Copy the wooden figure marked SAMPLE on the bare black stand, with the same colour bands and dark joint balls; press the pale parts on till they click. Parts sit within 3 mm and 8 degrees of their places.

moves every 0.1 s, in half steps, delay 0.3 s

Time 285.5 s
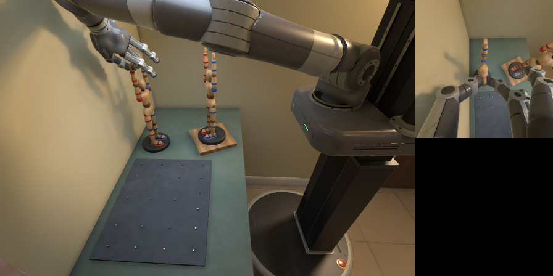C539 R426565445511584553598499482001t500488675i530594676m500512678r470594676e508521370

R500510500
R498514500
R498518500e496514494
R498520500
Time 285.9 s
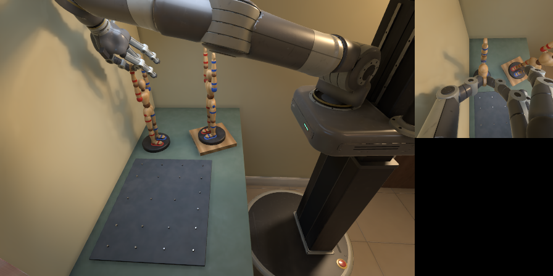C539 R426565445510584554598499482001t500488675i530594676m500512678r470594676e508521369

R498520500
R498518500
R498506500t500522489m500466481
R498496500
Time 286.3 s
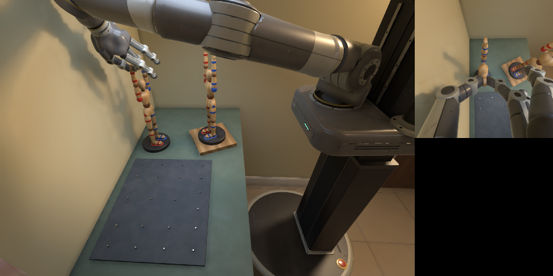C539 R426566445510583554598499482001t500488675i530594676m500512678r470594676e508522369

R498496502
R500496500
hold
hold
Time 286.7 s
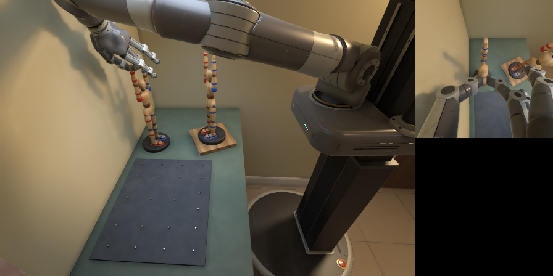C539 R426565445511584553598499482001t500488675i530594676m500512678r470594676e508522369

Rt500517492m500474487
Rt500506498m500491497
Rt500499500m500501500
Rt500498500m500502500
Rt500497499m500502499
